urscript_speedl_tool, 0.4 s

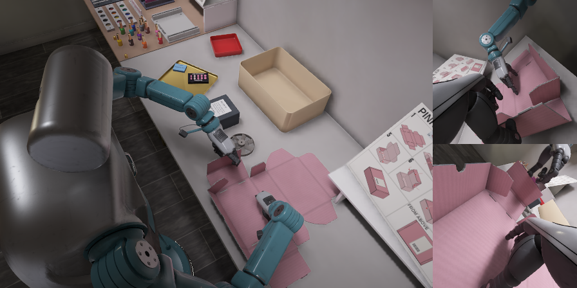R 178 1015 437, 12 99 6, -36 -2 93, 68, tips 16 -12 122, 16 99 125, 6 43 74. L 49 916 582, 21 98 -5, -70 19 69, 29, tips 17 -17 107, 16 -77 108, 6 -44 74. Base. Camera 1030, 1 81 58, 100 -1 0

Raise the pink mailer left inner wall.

speedl(in_tool([0.000, 0.000, 0.000, 0.00, 0.00, 0.00]), a=5) # right
rq_move(114) # right
set_thumb([0.000, 0.000, 0.000]) # right
set_index([0.000, 0.000, 0.000]) # right
set_middle([0.000, 0.000, 0.000]) # right
speedl(in_tool([0.043, -0.150, -0.012, -0.10, 0.08, -0.02]), a=5) # left
rq_move(180) # left
set_thumb([0.000, 0.000, 0.000]) # left
set_index([0.000, 0.000, 0.000]) # left
set_middle([0.000, 0.000, 0.000]) # left
set_base([0.000, 0.000, 0.000])
